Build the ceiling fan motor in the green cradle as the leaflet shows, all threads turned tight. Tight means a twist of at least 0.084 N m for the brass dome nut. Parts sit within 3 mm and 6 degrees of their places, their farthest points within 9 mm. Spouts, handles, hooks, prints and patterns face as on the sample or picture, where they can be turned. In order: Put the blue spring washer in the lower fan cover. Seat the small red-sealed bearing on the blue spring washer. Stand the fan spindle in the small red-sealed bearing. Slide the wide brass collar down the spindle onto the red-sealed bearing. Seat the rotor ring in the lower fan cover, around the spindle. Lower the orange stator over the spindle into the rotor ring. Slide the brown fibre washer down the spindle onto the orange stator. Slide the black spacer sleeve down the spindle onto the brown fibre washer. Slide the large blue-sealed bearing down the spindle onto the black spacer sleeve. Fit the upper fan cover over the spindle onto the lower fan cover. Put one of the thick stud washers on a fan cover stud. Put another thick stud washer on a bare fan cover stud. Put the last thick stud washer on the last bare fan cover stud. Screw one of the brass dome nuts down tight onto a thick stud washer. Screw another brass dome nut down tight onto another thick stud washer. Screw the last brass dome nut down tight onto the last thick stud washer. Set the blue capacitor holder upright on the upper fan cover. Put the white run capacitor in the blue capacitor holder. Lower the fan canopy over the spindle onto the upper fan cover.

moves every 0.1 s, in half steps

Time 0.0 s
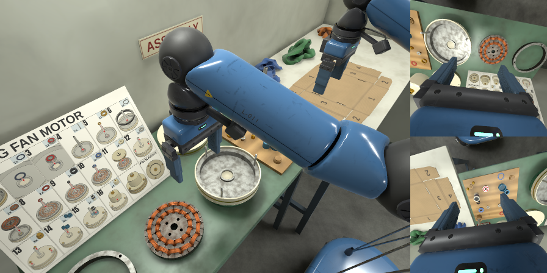C545 R584597395500600500428500430094e649564356 L492597326500600500428500430094e559558287

hold
L500486500504500505500
L500466500511500511500
L502454499513500512500
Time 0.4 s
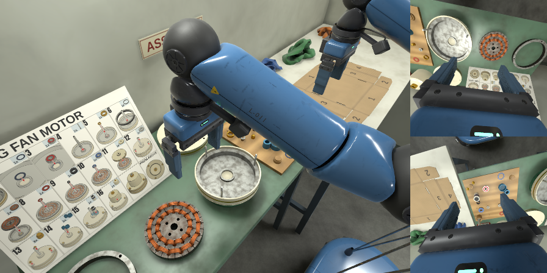C545 R584597396500600500428500430094e649564356 L492592326495600505428500430094e560559286

L502456499513500512500
L500470500510500509500
L500488500
L500498500
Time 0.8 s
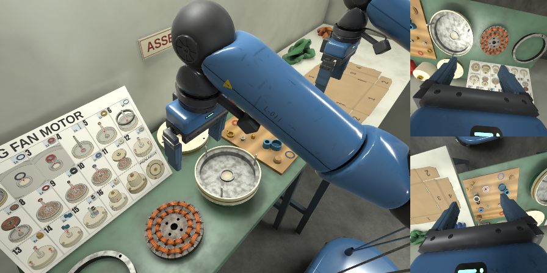C545 R584597395500600500428500430094e649564356 L492587326490599511428500430094e562560284

hold
hold
B502503500
B507511501
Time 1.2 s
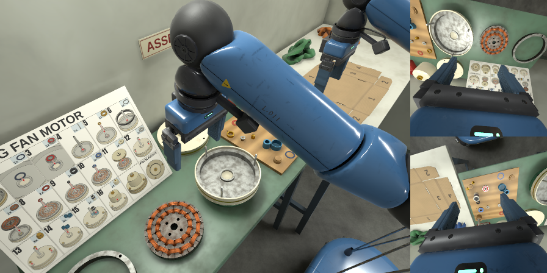C545 R583597395499600500428500430094e648564356 L491586326490599511428500430094e562560284

B515522502
L492504497500500500500 B521532503
B526540504
B529544504
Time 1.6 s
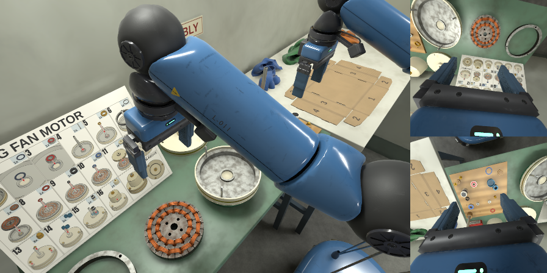C545 R565597391499600500429500430094e633564353 L474586321489599511429500430094e547560281

B531546504
B530544504
B526540504
B521533503
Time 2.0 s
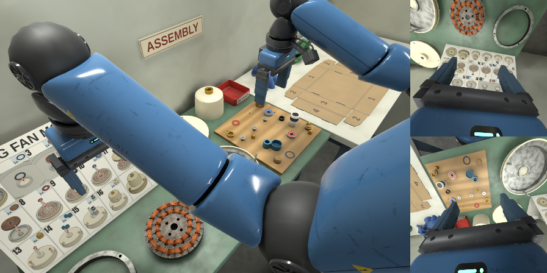C545 R542597386500600500430500429094e608564348 L451587315490599511430500429094e524560275

B516525502
B510514502
hold
hold
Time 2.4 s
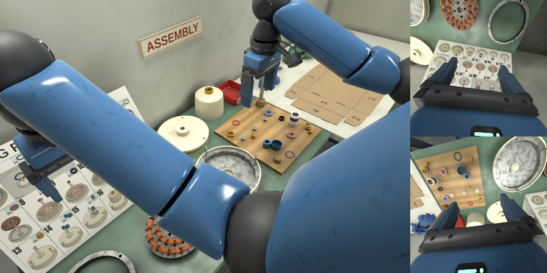C545 R533597384500600500430500429094e599564347 L443587312490599511430501428094e515560273

hold
hold
hold
hold
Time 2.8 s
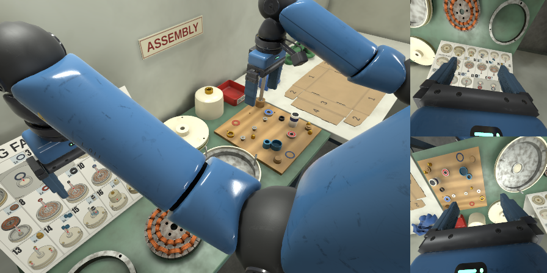C545 R535597385499600500430500429094e600564347 L445586313489599510430500428094e516560273

L493504498
hold
hold
hold
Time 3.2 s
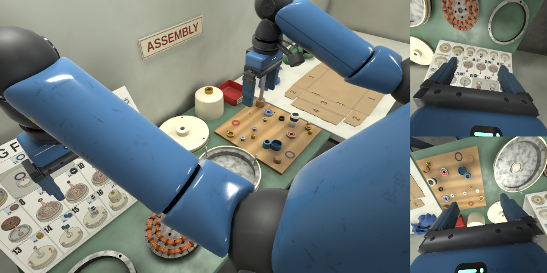C545 R534597384500600500430500429094e600564347 L444587313489599510430500428094e515560273

R503502501 L503500501
R500512500e500514500 L500512500e500514500
R497528499e500532500 L497530499e500532500
R497542499e500542500 L497544499e500542500
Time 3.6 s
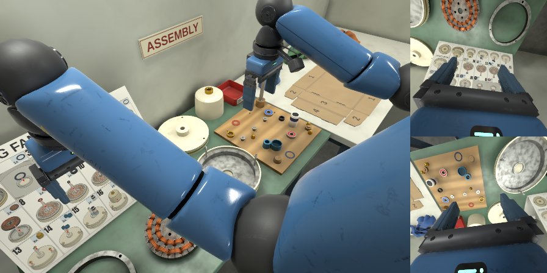C545 R534602384500600500430500429094e600567347 L444591313489599510430500428094e515564273

R500548500e502542499 L500548500e502542499
R502546499e502540499 L502546499e504542499
R502536499e500540500 L502536499e500540500
R502520499e496532501 L502520499e496530501
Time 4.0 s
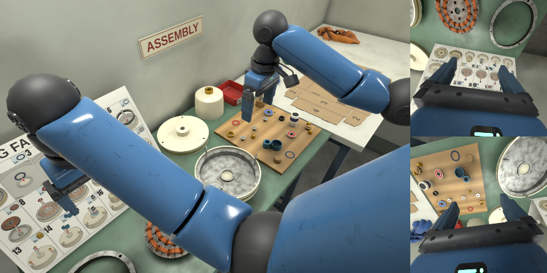C545 R534611384500600500430500429094e600576346 L444601313489599510430500428094e516573273

L500504500
hold
hold
hold
hold
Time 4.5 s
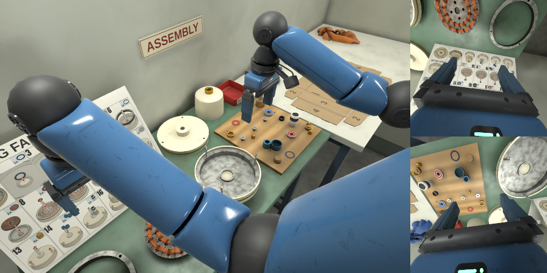C545 R534611384500600500430500429094e600578347 L444601313489599510430500428094e515574273

R521518494500494500500 L517506487500508500500
R543536488500488500460 L533514475501516502500
R564552482500480500460 L543520467501524502500
R576564480500472500460 L547524465502532499500
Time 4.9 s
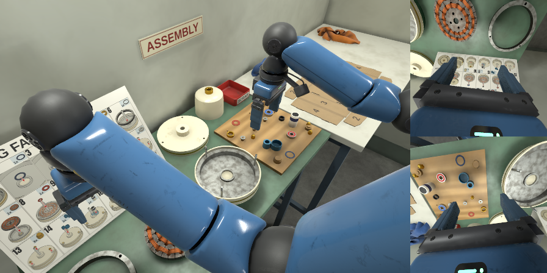C545 R542618382500600500437500422094e608580342 L449604308490599512423500437094e522577269

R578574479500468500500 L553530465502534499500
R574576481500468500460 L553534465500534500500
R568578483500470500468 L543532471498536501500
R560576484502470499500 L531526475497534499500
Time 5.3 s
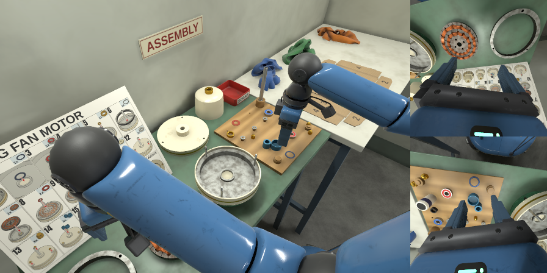C545 R558635378500600500457499410048e624582333 L460610301493599515408500460094e533581263

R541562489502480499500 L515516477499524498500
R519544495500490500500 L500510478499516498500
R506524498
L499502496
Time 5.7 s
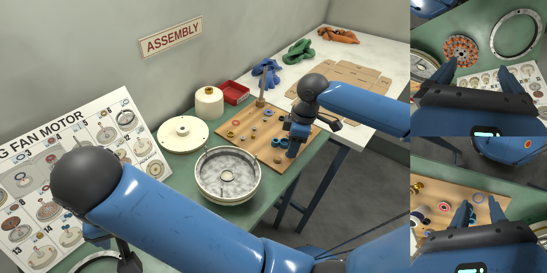C545 R564645376500600500467500406043e629582329 L462613297496599515404500473094e535581261

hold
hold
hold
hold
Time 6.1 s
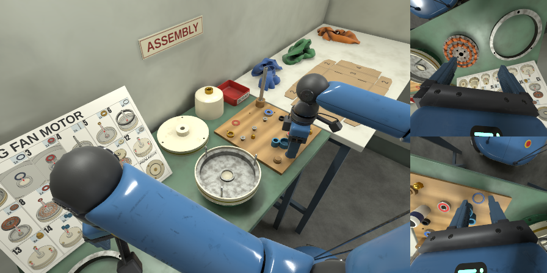C545 R564646376500600500467500406043e629582329 L462613297496599514404500473094e535581261

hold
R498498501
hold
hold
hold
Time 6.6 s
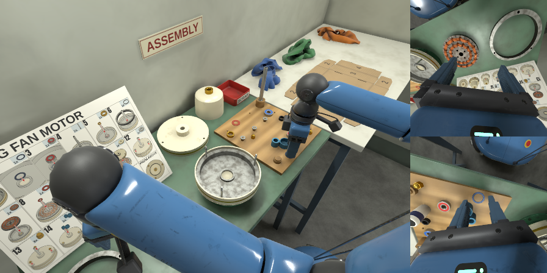C545 R564645376500600500467500406043e629582329 L462613297496599514404500472094e535581261

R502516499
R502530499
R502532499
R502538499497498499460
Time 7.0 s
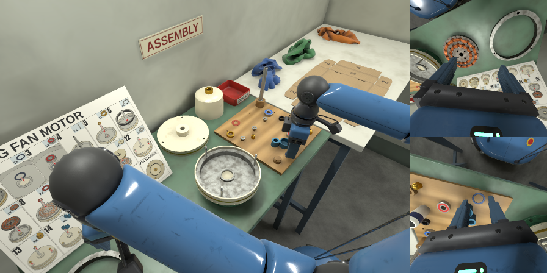C545 R564647376499600502466502406043e629582329 L463613296496599515404500473094e535581261

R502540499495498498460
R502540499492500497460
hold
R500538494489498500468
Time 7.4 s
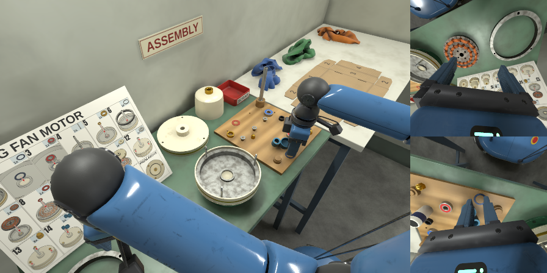C545 R565648376501600504466504406016e629582329 L463613296496599515404500473094e535581261

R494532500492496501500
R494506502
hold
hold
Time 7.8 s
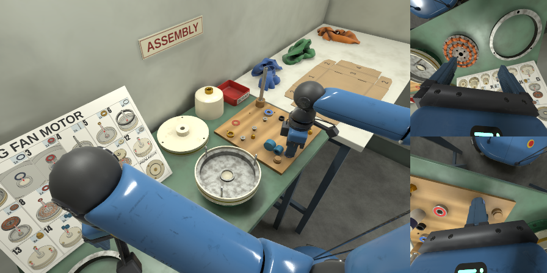C545 R564651376500600501467501406000e628582330 L462613297496599515404500472094e535581261

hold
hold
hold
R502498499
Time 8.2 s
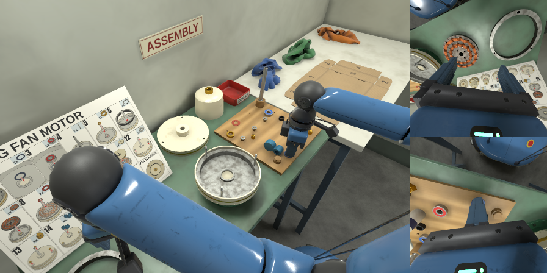C545 R564651376500600500467500405000e628582330 L462613297496599515404500472094e535581261

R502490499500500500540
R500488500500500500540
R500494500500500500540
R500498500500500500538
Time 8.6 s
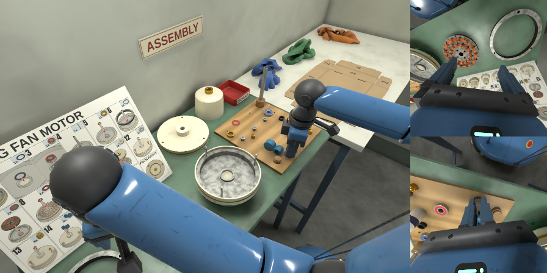C545 R564649376500600500467500405020e628582330 L462613297496599514404500472094e535581261

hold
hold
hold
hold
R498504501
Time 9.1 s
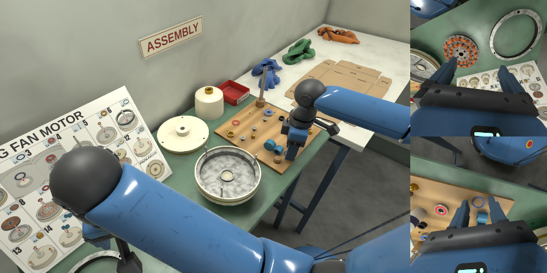C545 R564649376500600500467500406044e628582330 L462613297496599514404500472094e535581261

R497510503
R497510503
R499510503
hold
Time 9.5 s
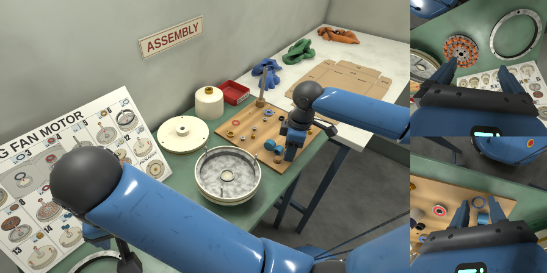C545 R564651377500600500467500405044e627582330 L462613297496599514404500472094e535581261

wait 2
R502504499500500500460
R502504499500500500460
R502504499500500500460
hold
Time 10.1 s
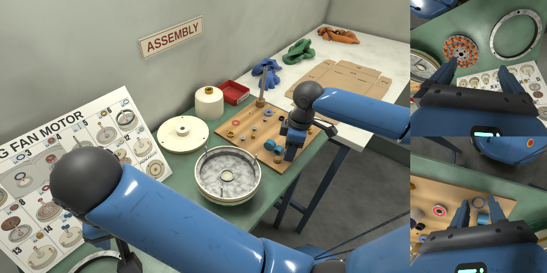C545 R564651377500600500467500405036e627582330 L462613297496599514404500472094e535581261

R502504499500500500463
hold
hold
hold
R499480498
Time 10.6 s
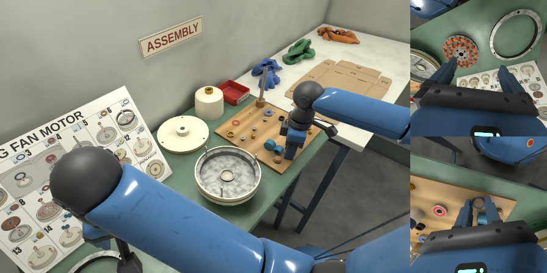C545 R564651377500600500467500406030e627582330 L462613297496599514404500472094e535581261

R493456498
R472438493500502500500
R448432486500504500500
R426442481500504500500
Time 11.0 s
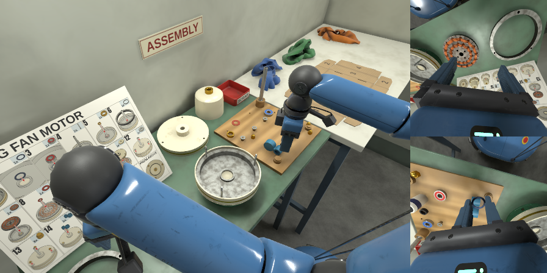C545 R555637375500600501465500406030e625582332 L462613297496599514404500472094e535581261

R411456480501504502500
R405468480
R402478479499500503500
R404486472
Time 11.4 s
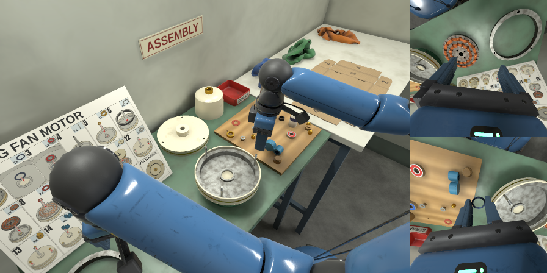C545 R534631370499600501464500407030e611581339 L462613297496599514404500472094e535581261

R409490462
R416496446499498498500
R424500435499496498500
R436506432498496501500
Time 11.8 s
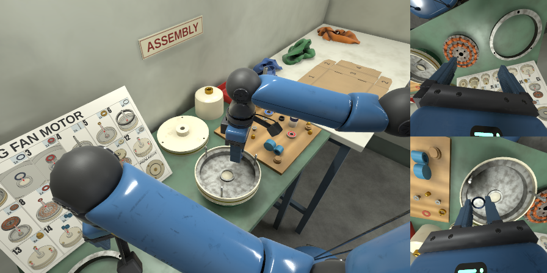C545 R516631358500600501466501406030e595577340 L462613297496599514404500472094e535581261

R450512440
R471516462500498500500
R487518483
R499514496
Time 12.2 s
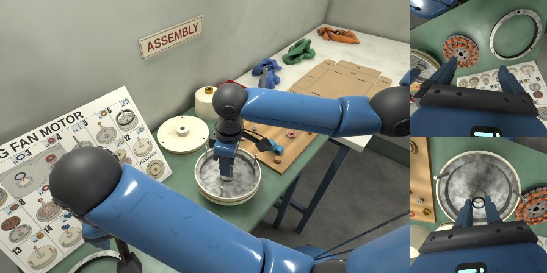C545 R510635350500600500467501406030e589575338 L462613297496599514404500472094e535581261

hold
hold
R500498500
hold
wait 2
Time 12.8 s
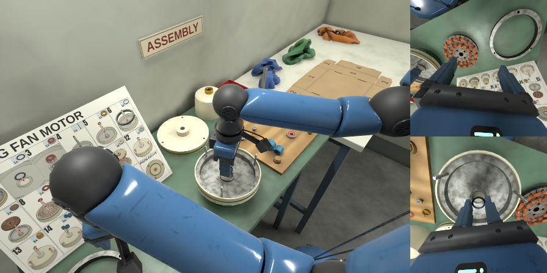C545 R510635351500600500467500406030e589575338 L462613297496599514404500472094e535581261

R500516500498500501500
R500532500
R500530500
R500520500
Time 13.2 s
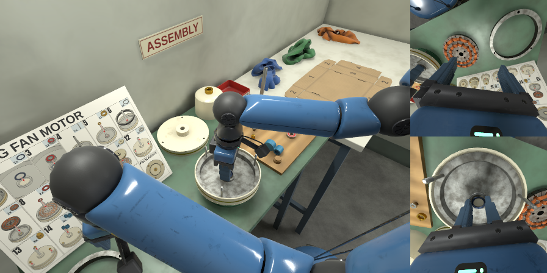C545 R511640351500600499467499406030e589575338 L462613297496599514404500472094e535581261

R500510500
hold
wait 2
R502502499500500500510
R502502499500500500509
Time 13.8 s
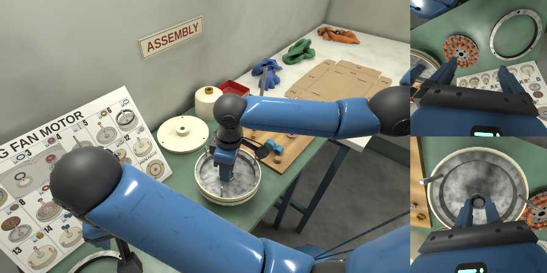C545 R510641351500600500467500406030e589575338 L462613297496599514404500472094e535581261

hold
hold
hold
hold
R501494504
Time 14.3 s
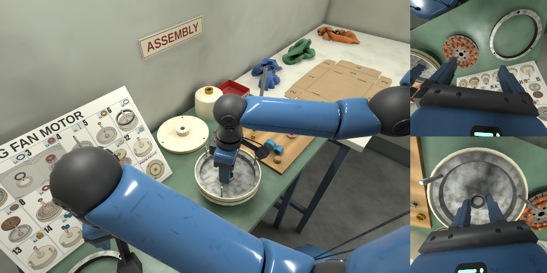C545 R510641350500600500467500406039e589575338 L462613297496599515404500472094e535581261

R504480505
R513466518500500500505
R530462540 L500498500
R548464559
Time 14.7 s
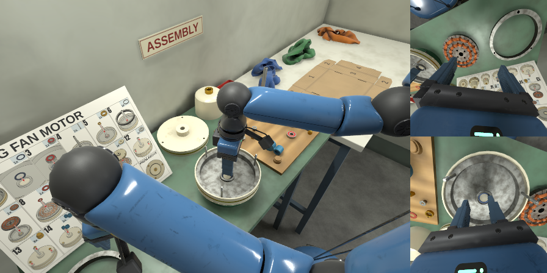C545 R514635355500600500467500406044e592576339 L462613297496599515404501472094e535581261

R563472570
R572486573
R578498571
R583506567
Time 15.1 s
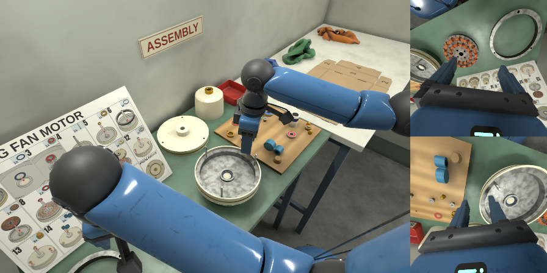C545 R529631371500600499467499406044e603580341 L462613297496599514404500472094e535581261

R585514562
R586518559
R586520557
R588522557
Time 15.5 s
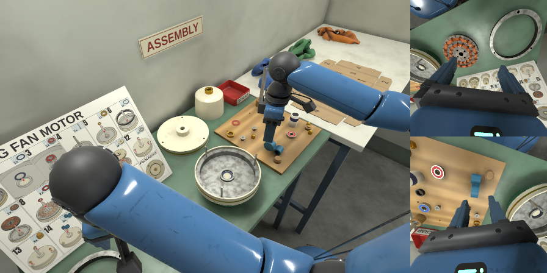C545 R548634384500600499467499406044e614581339 L462613297496599515404501472094e535581261

R588524557
R582526553
R575526546
R558526536
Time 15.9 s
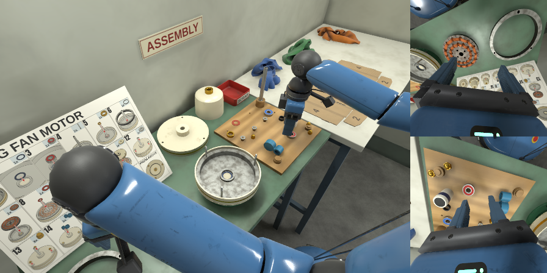C545 R564639395500600499467499406044e620582337 L462613297496599515404500472094e535581261

R531524520
R512518508
hold
hold
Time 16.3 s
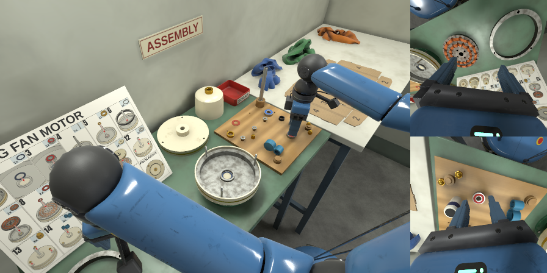C545 R571644399500600500467500406044e621582336 L462613297496599514404500472094e535581261

hold
hold
hold
R499516498
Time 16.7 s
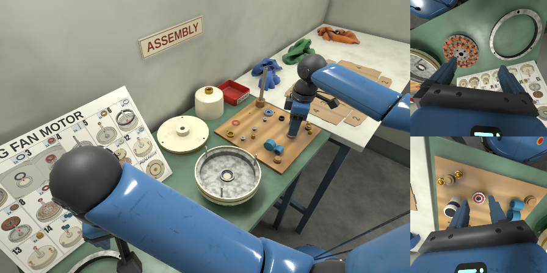C545 R571644398500600500467500406044e621582336 L462613297496599514404500472094e535581261

R499530498
R500530500
R500522500
hold
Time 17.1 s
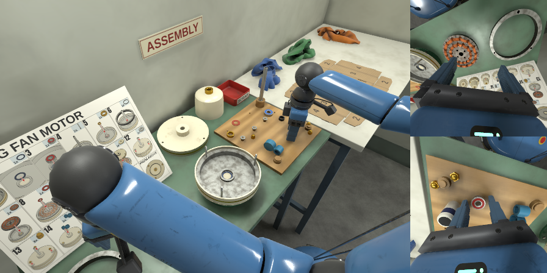C545 R571650398500600500467500406044e620582337 L462613297496599514404500472094e535581261

R500502500
R500500500500500500460
R500500500500500500460
R500500500500500500460
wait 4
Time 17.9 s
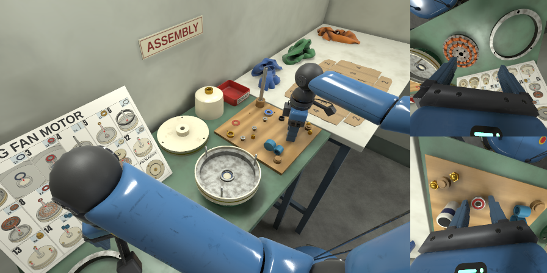C545 R571650398500600500467500406037e620582337 L462613297496599514404500472094e535581261

R500498500500500500463
hold
hold
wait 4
R497486499
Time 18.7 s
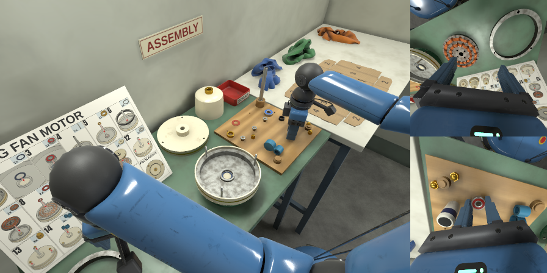C545 R570650398500600500467500406030e620582337 L462613297496599514404500472094e535581261

R489470493
R469458480
R447452467
R430452456
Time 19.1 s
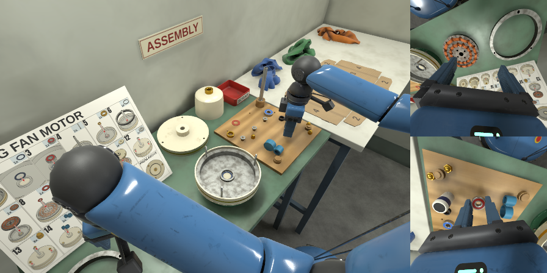C545 R564642394500600500467500406030e619582337 L462613297496599514404500472094e535581261

R421454449
R418460446
R415468444
R415478440
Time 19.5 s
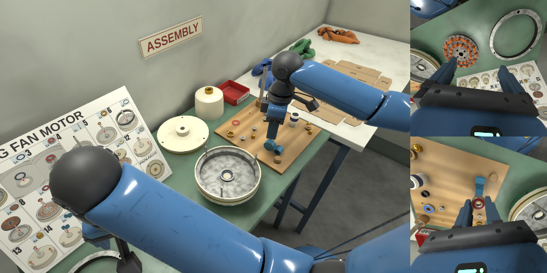C545 R546633382500600500467500406030e613581340 L462613297496599514404500472094e535581261

R415484438
R416488436
R419492432
R422498429
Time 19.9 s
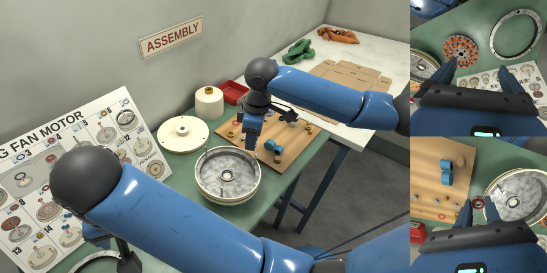C545 R530630370501600500467500406030e602579341 L462613297496599514404500472094e535581261

R425500426
R433504429
R443508440
R464514462
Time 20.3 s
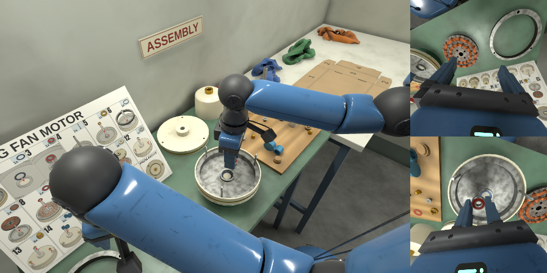C545 R512632353501600500467500406030e591576339 L462613297496599514404500472094e535581261

R485518482
R498512494
R500504500
hold
